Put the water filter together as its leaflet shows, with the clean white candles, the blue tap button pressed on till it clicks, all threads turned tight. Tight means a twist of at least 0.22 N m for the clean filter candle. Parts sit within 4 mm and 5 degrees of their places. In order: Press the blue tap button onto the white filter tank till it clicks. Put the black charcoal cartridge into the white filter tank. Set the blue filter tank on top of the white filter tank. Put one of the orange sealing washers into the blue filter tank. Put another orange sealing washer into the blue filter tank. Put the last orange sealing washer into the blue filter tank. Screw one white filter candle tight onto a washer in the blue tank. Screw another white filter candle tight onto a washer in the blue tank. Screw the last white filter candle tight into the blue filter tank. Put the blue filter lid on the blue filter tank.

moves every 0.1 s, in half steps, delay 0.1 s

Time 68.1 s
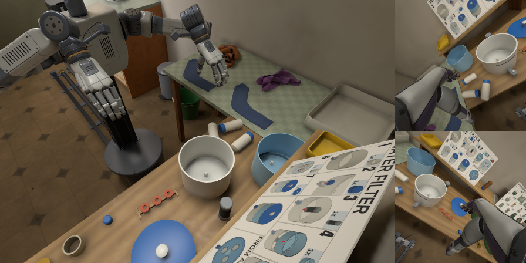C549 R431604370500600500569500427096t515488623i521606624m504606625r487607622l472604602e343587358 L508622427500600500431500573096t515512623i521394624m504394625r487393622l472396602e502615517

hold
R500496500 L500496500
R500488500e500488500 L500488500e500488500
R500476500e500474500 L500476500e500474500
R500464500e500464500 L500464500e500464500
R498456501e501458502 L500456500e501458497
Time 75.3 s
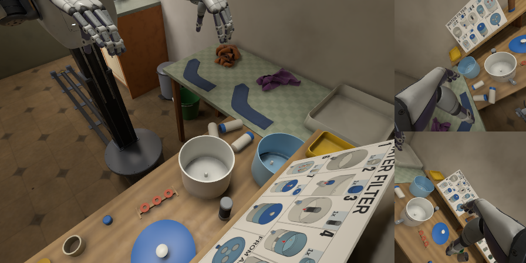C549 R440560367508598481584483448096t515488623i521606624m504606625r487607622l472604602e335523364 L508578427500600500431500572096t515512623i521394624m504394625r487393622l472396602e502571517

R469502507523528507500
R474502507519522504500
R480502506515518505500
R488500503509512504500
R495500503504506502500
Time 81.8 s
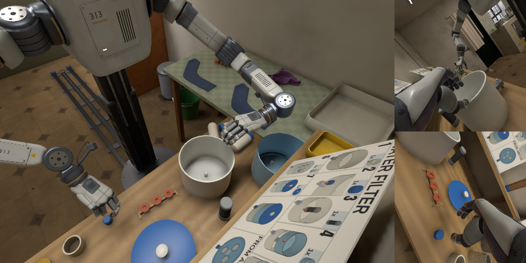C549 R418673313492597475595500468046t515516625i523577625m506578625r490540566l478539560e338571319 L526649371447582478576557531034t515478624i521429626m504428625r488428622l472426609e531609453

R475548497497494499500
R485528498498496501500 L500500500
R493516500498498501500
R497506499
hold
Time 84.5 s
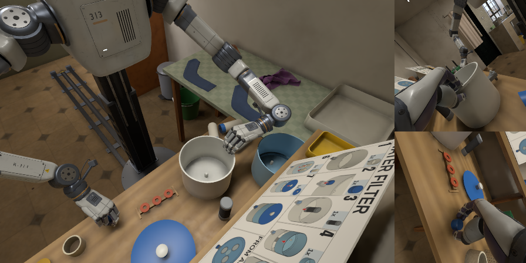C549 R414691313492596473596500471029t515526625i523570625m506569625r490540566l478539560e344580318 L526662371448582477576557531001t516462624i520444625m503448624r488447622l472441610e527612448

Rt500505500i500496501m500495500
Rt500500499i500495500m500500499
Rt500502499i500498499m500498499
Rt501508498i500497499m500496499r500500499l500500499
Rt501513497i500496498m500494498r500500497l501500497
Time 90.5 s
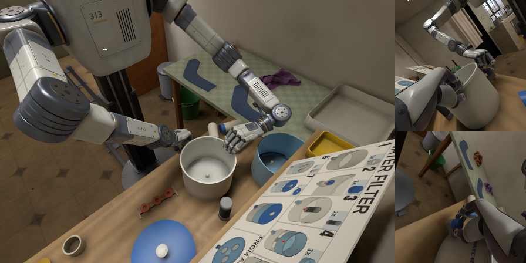C549 R481677379526596492528500596021t516529624i524565625m506565625r490543556l478542551e430566322 L526662371448582478576557531001t516462624i523444626m505448625r487448621l472442610e527611447

hold
R500496500
hold
Rt503530488i498486496m500486494 Lt499482493i498512495m499500500r501503499l500503499
R500502500t501511497i499495499m500495498 Lt499494498i499504499m499500500r500501500l500501500
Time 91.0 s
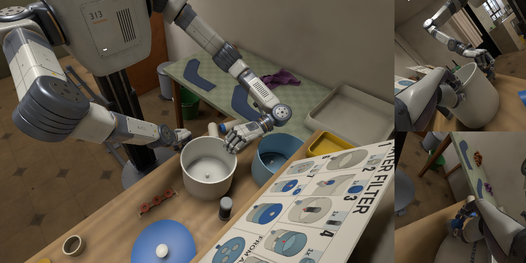C549 R481677379526596492528500596021t516529624i524565625m506565625r490543556l478542551e430566322 L526662371448582478576557531001t516462624i522444626m504448625r487448621l472442609e527611447

R500504500t500499500i500501500m500501500 Lt500501500i500499500m500499500r500499500l500499500
Rt500497500i500503500m500503500 Lt500503500i501497500m501497500r500497500l500498500
R500496500t500496500i500505500m500505500 Lt500505500i501496500m501495500r500496499l499495500
R496480500t500489500i500512500m500511500r500498503l500498504 Lt499516499i500485499m500484500r500486499l498485499
R489462502t499491500i499508500m500507500r500499503l500499503 L500498500t499516499i499485499m500484500r500488500l499486499
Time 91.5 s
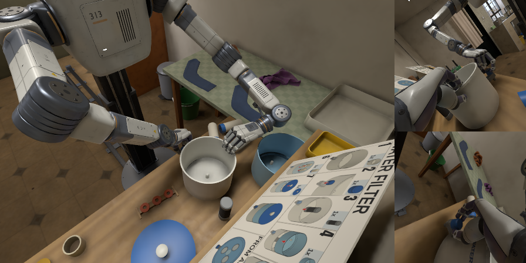C549 R481676379527596492528500596035t516523625i525572625m506572625r490543557l478541552e430565321 L526662371447582478576557531016t516470624i523437626m505440625r487441621l472434610e527612447

R486458504t499495500i499503500r500498506l501498505 L500482500t499509500i498491499r501490500l500491499
R489462505r500499503l500500503 L498468501t500501500i499499500r500493501l501498500
R492474503t500501500m501500500l500500503 L498460501
R497484502r500500502l500500502 L500458500t500499500m499499500r500497500e516488521
Rr500500503 L503462501
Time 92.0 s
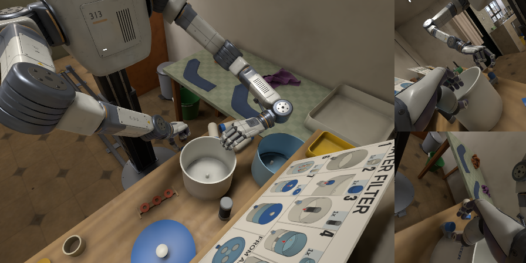C549 R478667380527596492528500596043t515518625i524575625m506576625r490541562l478540557e428557319 L526654371447582478576557531034t515478624i521429625m504429625r487429622l472426609e530610451

R500498500r500500502l500500501 L500468500
Rr500500502l500500501 L499478498
L500488500
L500494500
Rr500499501l501499501
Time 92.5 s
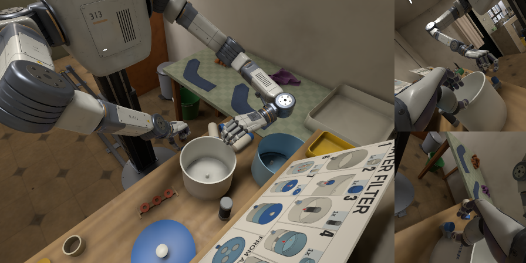C549 R478667380527596492528500596042t515518625i524575625m507576625r490541565l478540559e428557319 L526649371447582478576557531035t515478624i521429625m504428625r488428621l473426609e531609453

hold
hold
R486478492501518502500t500492500i500508500m500508500 L516502507499482503500t500501500i500498500m500499500r500498500l500499500
R472454485500538504500 L532502513498460504500
R464436473503554505500 L542504521496444505500r500499500
R464430466503566505500 L547504522494438506500
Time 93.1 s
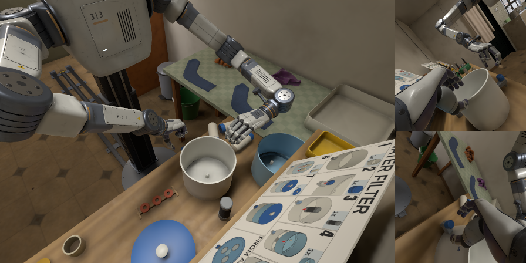C549 R473658377521597487551500586057t515511625i524583625m507583625r490540566l479539560e414557312 L532649373453580464564560549037t515479624i521427625m504427625r488426621l473425609e530612466

R476438451503572505500e397510468 L549504521494434506500e480516604
R496452437506572506500 L549504519493434504500e474512601
R520468423508572505500 L550506520490432504500e467512594
R537482416507572503500 L550508520490432504500
R546494408507572503500 L549506519492434503500
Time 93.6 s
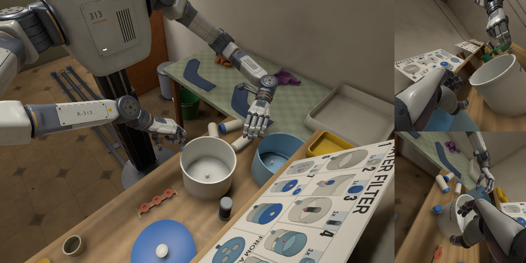C549 R474646359506598484594500534058t515510625i524583625m507583625r490540566l479539560e394561307 L547650377481575437522566572037t515479624i521427625m504427625r488426621l473425609e523616492

R553498401506572501500e503520501 L548506517491434501500
R555500399507572500500e517518504 L547506515490432499500
R556500401506572499500e524514504 L545506515492436498500
R558500400506572499500e532514506 L536506513494448499500
R558502400505572497500e541516509 L524504508494462499500
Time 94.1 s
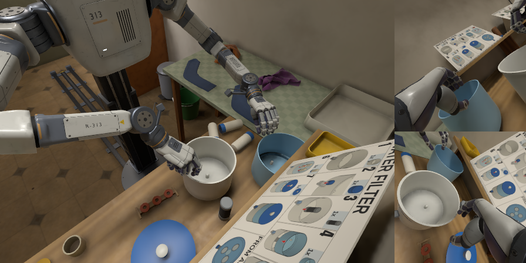C549 R488646331496599491594500466058t515510625i524583625m507583625r490540566l479539560e398566308 L560651381520571432480571568037t515479624i521427625m504427625r488427621l473425609e511621502

R556506408505572497500e549524514 L515502505496476498500
R559508418506572494500e562526520 L508502502499486498500
R563518442503572493500e577532529
R567530467503570493500e589540541
R575542500501564494500e603548558 L503500501
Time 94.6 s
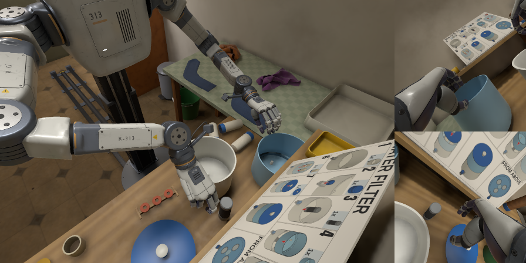C549 R504650313497600499551500414058t515510625i524583625m507583625r490540566l479539560e416574314 L563651382529569434473572564037t515479624i521427625m504427625r488427621l473425609e509623502

R578548522501556494500e607552572
R566536527500538496500e586536566
R549516519499518498500
R530504510
R517502504
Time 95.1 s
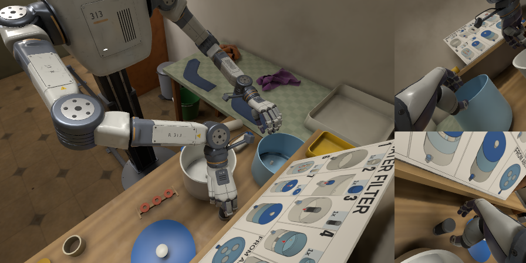C549 R519657317500600500523501403058t515510625i524583625m507583625r490540566l479539560e435582328 L563651382529569434473572564037t515479624i521427625m504427625r488427621l473425609e508623502

R508500502
hold
hold
hold
R502516499t500501500i500499500m500498500
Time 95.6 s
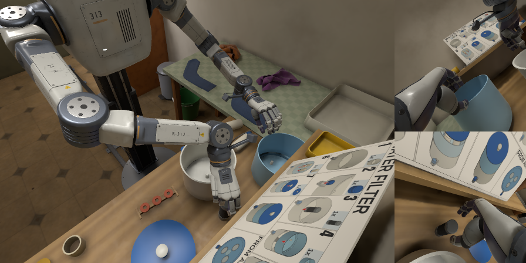C549 R520657317500600500523500403058t515510625i524583625m507583625r490540566l479539560e436582329 L563651382529569434473572564037t515479624i521427625m504427625r488427621l473425609e508623502

R503530498
R502536499
R502532499
R500530500
R498528501
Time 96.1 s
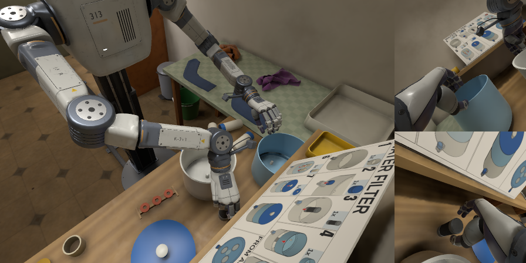C549 R521666317500600500524500403056t515511625i524582625m507582625r490540566l479539560e437587333 L563651382529569434473572564037t515479624i521427625m504427625r488427621l473425609e508623502

R500518500
hold
hold
hold
Rt500504500i500495500m500495500
hold
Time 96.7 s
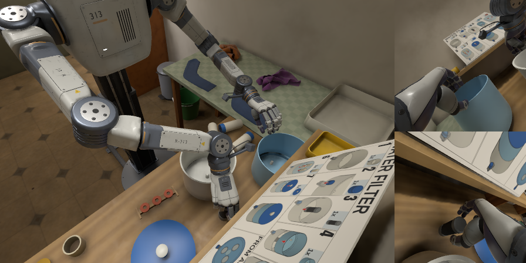C549 R521668317500600500524500403054t515512625i524581625m507580625r490540566l479539560e437588334 L563651382529569434473572564037t515479624i521427625m504427625r488427621l473425609e508623502

Rt500504500i500495500m500495500
Rt500504500i500495500m500495500
Rt500504500i500495500m500495500
Rt500505500i500495500m500495500
Rt500505500i500495500m500495500
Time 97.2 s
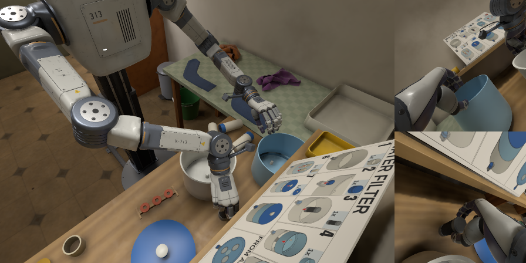C549 R521668317500600500523500403039t515518625i524572625m507572625r490540566l479539560e437588334 L563651382529569434473572564037t515479624i521427625m504427625r488427621l473425609e508623502

Rt500500499i500495500m499500500
Rt500502500i500499500m500499500
Rt500511498i499497499m500495498r500500499l500500499
Rt501519496i499494498m500492497r500500497l500500497
Rl501500497
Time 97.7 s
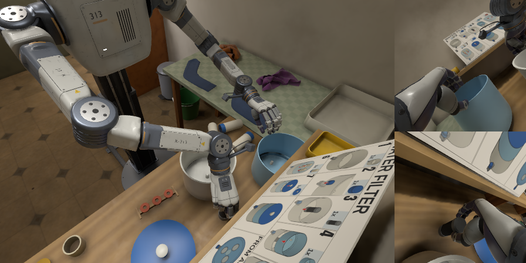C549 R521668317500600500523500403036t515520624i524570625m506571625r490540565l479539558e437588334 L563651382529569434473572564037t515479624i521427625m504427625r488427621l473425609e508623502

R496488500t501516497i499493499m500492498r500500497
R490470499m500491498r500500497l501501497
R482464497e482474471
R469468496r500500497l500500498e473474465
R466462495t501517496i499493498m499489496r500500497l500500498e469474465
